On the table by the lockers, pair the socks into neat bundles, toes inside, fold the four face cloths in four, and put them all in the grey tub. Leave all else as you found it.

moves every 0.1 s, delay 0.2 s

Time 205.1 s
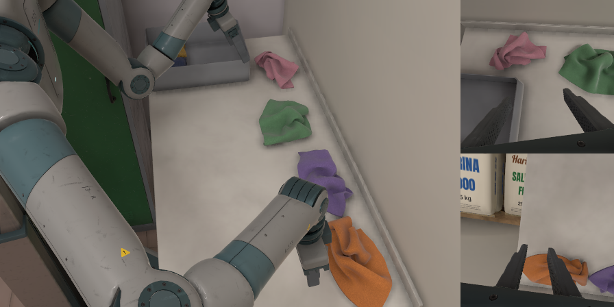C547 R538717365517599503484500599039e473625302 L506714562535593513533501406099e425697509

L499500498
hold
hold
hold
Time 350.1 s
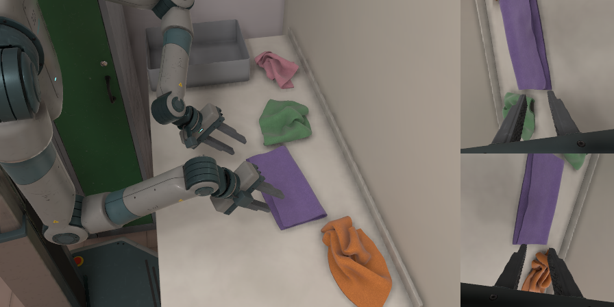C547 R524729422564572528566430529041e402710397 L502736479567572518431569481040e456654544

R511487524491481494500e525502489
R513484531488475492500e534501485
R514482536485469490500e541500481
R513482538482465488500e547499476
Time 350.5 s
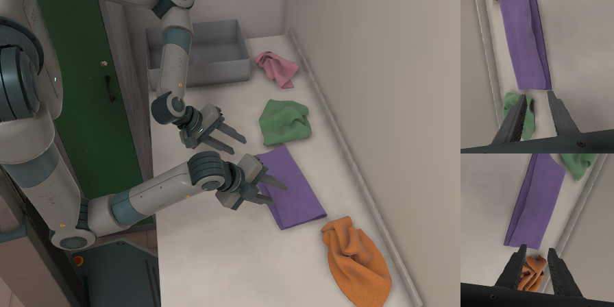C547 R527726427563571532557430543041e406711395 L502736479567572518431569481040e456654544

R511482539479460486500e552496472
R509484537477457485500e557493468
R507488533474454484500e561488466
R505493525471452484500e564484464
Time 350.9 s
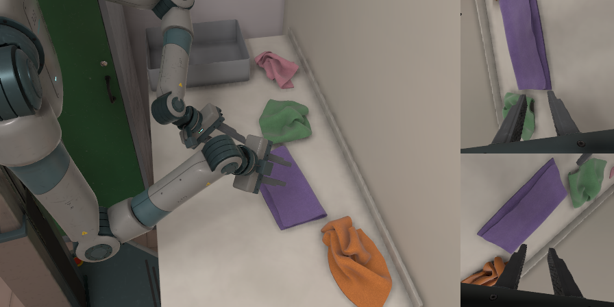C547 R532720440558571541524438575041e420711388 L502736479567572518431569481040e456654544

R503498517469451484500e565479462
R502502506468451485500e564474461
R502506495467452487500
R503510484467453488500
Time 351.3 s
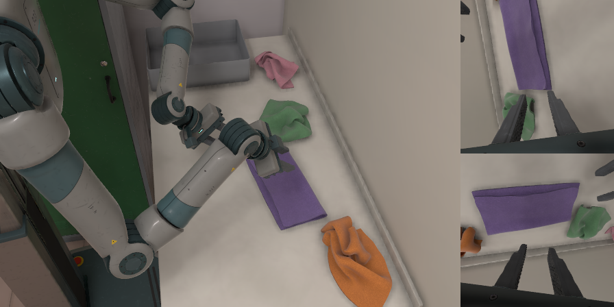C547 R535718448547576544469468589041e439706375 L502736479567572518431569481040e456654544

R504512474468456490500
R506512466469459493500
R507511460471462495500e544462466
R507510456473466497500e539462468
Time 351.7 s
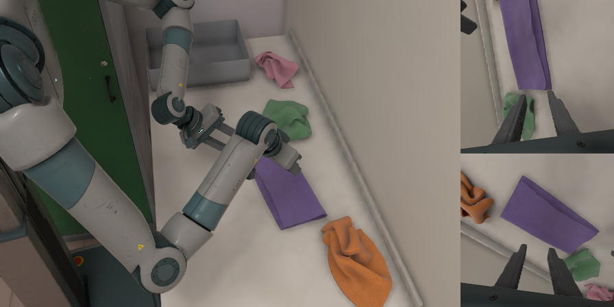C547 R536722443536587534425505566041e457696362 L502736479567572518431569481040e456654544

R507508455475471499500e532465471
R506506457479475500500e526469476
R505504462482480501500e520474481
R504502468486484501500e515479485
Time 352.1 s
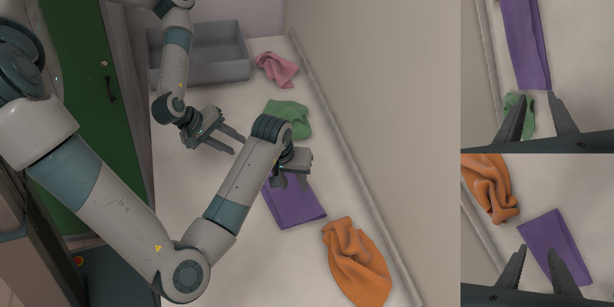C547 R538726429529594519407523528041e470684350 L503736479567572518431569481040e456654544

R503501477490489501500e511485490
R501500486
R500499494497497500500
hold
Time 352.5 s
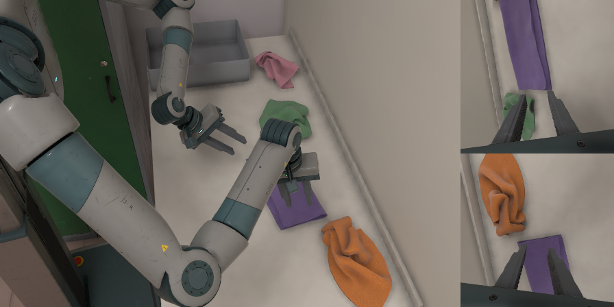C547 R540727419525596509403524508041e475677344 L502736478567572518431569481040e456654544

hold
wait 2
R498499503500499500500
R496501509500495501500
R493504518500490502500e508497509
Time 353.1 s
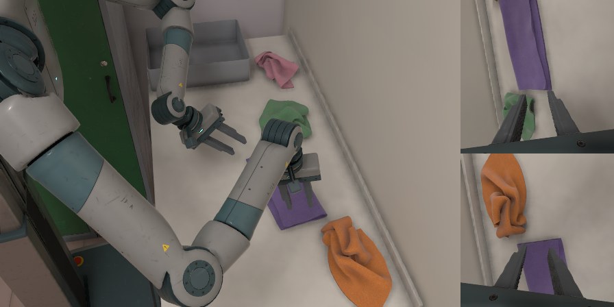C547 R540727418525597507403524506041e476676343 L502736478567572518431569481040e456654544

R489506527500485503500e512495513
R486508535500480504500e515493518
R482510541500476505500e518492522
R479511546500472506500e520490526
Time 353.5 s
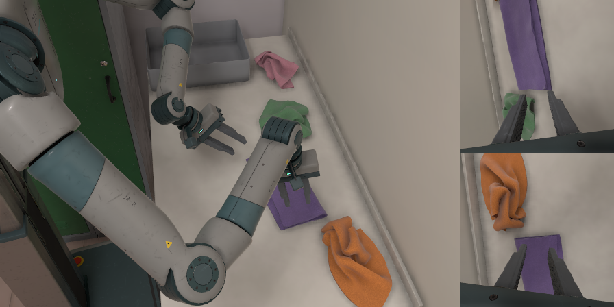C547 R538728422522597510403523497041e478675345 L502736478567572518431569481040e456654544

R476512548500468506500e523487529
R474512550500464506500e525484532
R473512549500462506500e527480534
R473512547500461506500e528477536
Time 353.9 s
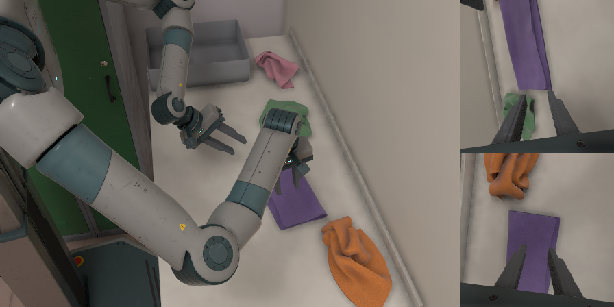C547 R533732437512598514407516467041e484672352 L502736479567572518431569481040e456654544

R475512542499460505500e528473538
R478511537499460504500e527470539
R483509530499461504500e526467538
R488507523499462503500e525465538
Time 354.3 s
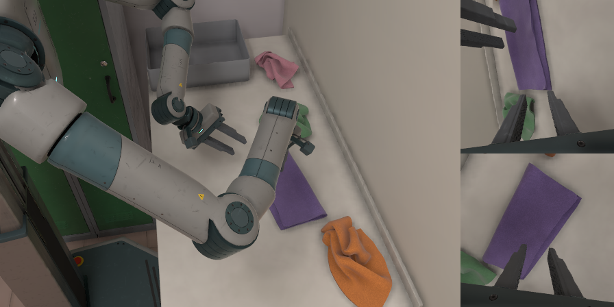C547 R525737453498599516429510430041e493665363 L502736479567572518431569481040e456654544

R496506517499464502500e523464537
R504504511499466500500e522461536
R511501506499468499500e520459535
R518498502499471498500e517459533
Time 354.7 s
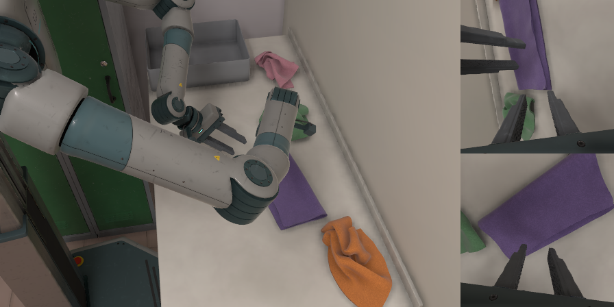C547 R521740462488599511466507406041e502654375 L502736479567572518431569481040e456654544

R525495499498474497500e514459532
R530493496498477496500e511463529
R533490495498480495500e509465526
R534488493499482495500e507468521
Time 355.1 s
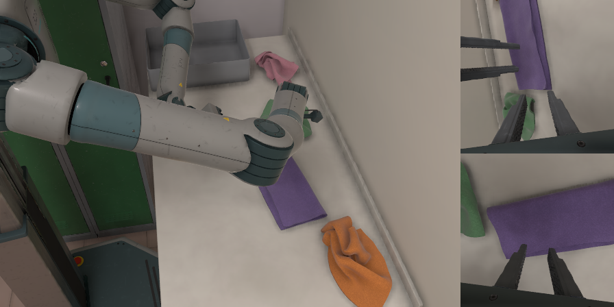C547 R526741463487599505500506400041e508640386 L502736479567572518431569481040e456654544

R532487494499485495500e505471520
R530487494499487495500e503476516
R525488495499490495500e503481516
R520490496499493496500e501486512
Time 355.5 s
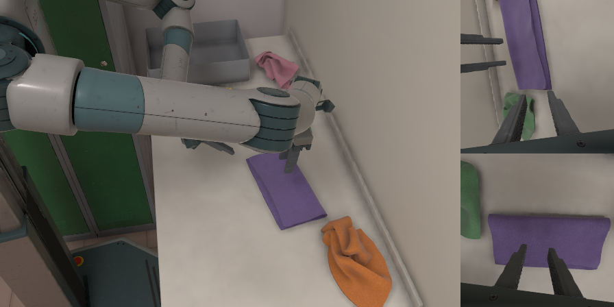C547 R537738461491600501522503403041e512628392 L502736479567572518431569481040e456654544

R513492497499495497500
hold
R502497499
hold
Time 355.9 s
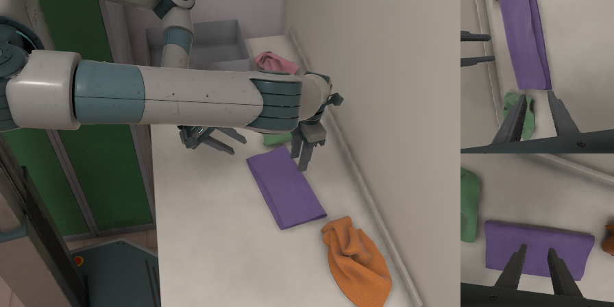C547 R545735459496600499532501405041e513622396 L502736479567572518431569481040e456654544

hold
hold
L499498498498498500500
R498499500500500500503 L500497496495495500503
L502495492492492501500
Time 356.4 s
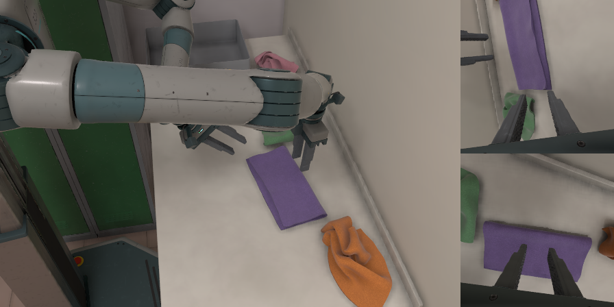C547 R546734459496600499533500406041e513622396 L502736479567572518431569481040e456654544

L503495490490489501500
L504494488489487502503
R499500499500500500505 L504495488488487502505
L504495488488486502500
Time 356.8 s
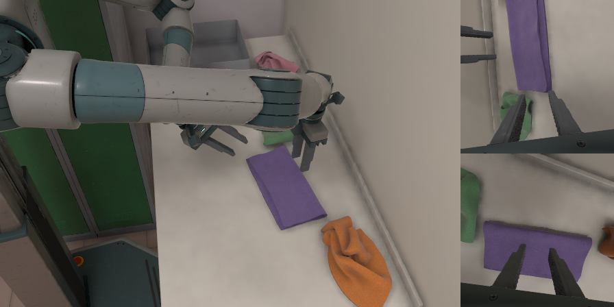C547 R545734459496600499533500406044e513622396 L503735477565574518432567471043e456655543

R499501500 L503496488488486502503
L503496488489486502500e500506493
R498501500500500499505 L504496489489486501500e501506493
L504497489489486501500
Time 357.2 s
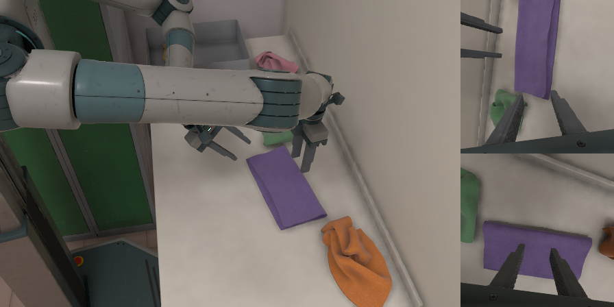C547 R546735459496600499533500406049e512622396 L505734472559579517437559449051e454659541

R499501499 L504498488489486502505
R499501500 L504498489489486502500
R499501500500500500505 L505498489490486502500
R499502500 L505499490490485501500
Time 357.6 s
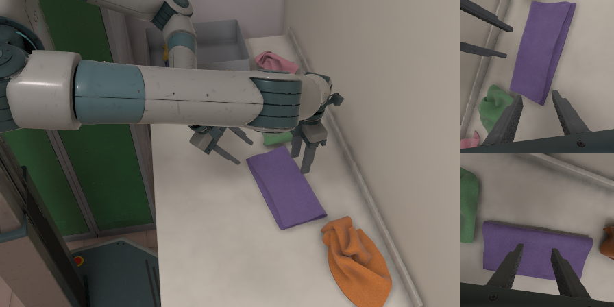C547 R545735459497600499533500406054e513622396 L506733469555582517444551435056e454661539

L505499489490485501504
R499502500 L505499489490485501500
R498501500500500500503 L504499489490485501500
R498502500 L505500490490484502500
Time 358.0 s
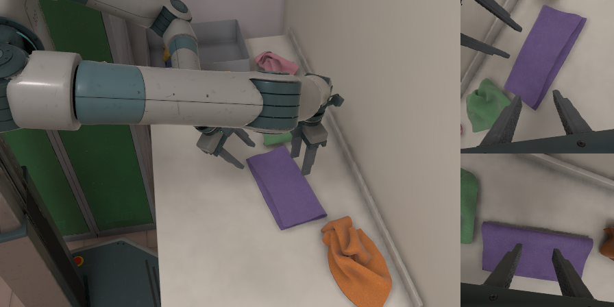C547 R546736459497600499533500406059e512623396 L508733465550585516455541421060e454664536

L506500490489483502503e499507488
R499502500 L507501489489482502500
R499502500 L508501489489481502500
R499503500 L509502490489480503500
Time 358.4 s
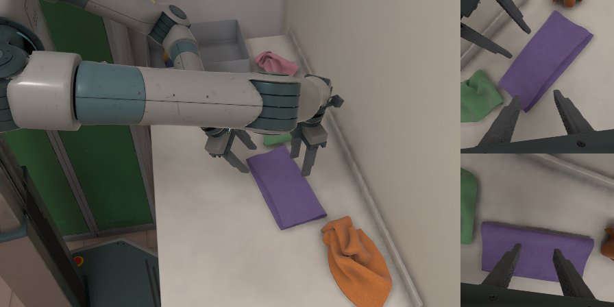C547 R545737459497600499533500406062e512624397 L510733462545588515470530410063e453667532

R499502500500500500504 L510503490489479503500
R499502500 L511504490490479503500
R498502500500500500503 L511505491490480503503
R498503500 L511506491490481503500
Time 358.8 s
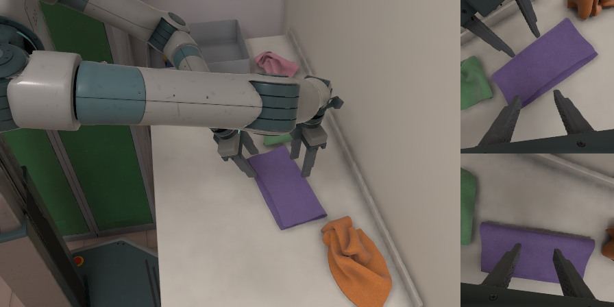C547 R546738459496600499533500406064e512625397 L513734458539591513491518402063e452671527

R498504500 L511507492491481503500
R499505500 L511508492492483502500
R499506500500500500503 L511509493493484502503e503502484
R499506500 L511510495494487502500e503501486
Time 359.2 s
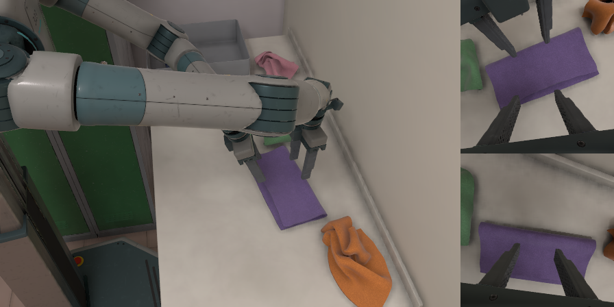C547 R545740459496600499533500406067e512626397 L517736455532594511513507401066e451673520

R498507500 L511511496495490501500
R498509500 L511513498496493501500
R498512500 L510515499
R499519500 L509521500499497500500
